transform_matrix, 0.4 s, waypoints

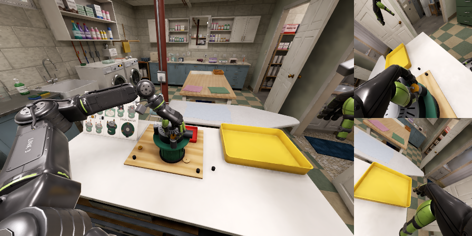R 577 -238 1209, -1 0 -100, 100 -4 -1, 96, tips 15 -12 123, 21 106 124, 4 106 125, -13 107 122, -28 104 102. L 437 238 1079, -1 1 -100, -35 94 2, 18, tips 15 -31 124, 24 -63 125, 7 -64 125, -10 -40 64, -21 -39 57. Base. Camera 102 42 1423, 74 39 -55, 47 -88 0
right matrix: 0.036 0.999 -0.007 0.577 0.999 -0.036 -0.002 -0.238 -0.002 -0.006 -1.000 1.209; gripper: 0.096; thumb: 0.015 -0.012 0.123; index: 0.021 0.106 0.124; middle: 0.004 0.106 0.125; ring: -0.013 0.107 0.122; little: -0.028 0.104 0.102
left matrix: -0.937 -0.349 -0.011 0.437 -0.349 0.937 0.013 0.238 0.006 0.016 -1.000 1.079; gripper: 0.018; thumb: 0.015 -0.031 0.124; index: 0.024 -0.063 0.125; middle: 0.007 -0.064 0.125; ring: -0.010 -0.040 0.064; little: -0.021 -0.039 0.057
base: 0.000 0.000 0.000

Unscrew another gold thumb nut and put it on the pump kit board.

right matrix: 0.036 0.999 -0.007 0.578 0.999 -0.036 -0.002 -0.239 -0.002 -0.007 -1.000 1.209
left matrix: -0.457 -0.889 -0.006 0.437 -0.889 0.457 0.008 0.238 -0.004 0.009 -1.000 1.079; gripper: 0.003; thumb: 0.017 -0.048 0.118; index: 0.023 -0.054 0.122; middle: 0.006 -0.055 0.121; ring: -0.010 -0.040 0.060; little: -0.021 -0.040 0.054
